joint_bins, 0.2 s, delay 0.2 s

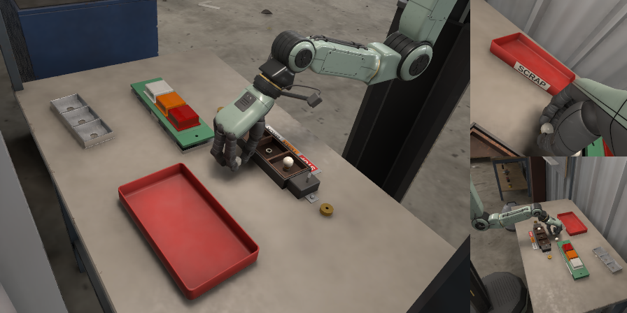R joints 24 -1 106 6 -68 -10, 544 -161 30, 0 0 -100, 97 -25 0, 15, tips 19 38 149, 31 70 150, 8 73 150, -13 50 72. Torso joints 761. Base. Camera 1071 214 597, -61 -44 -65, -65 75 10

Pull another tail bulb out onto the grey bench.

128 128 128 128 128 128 37 128 127 128 128 129 128 128 129 128 128 128 128 128 128 128 128
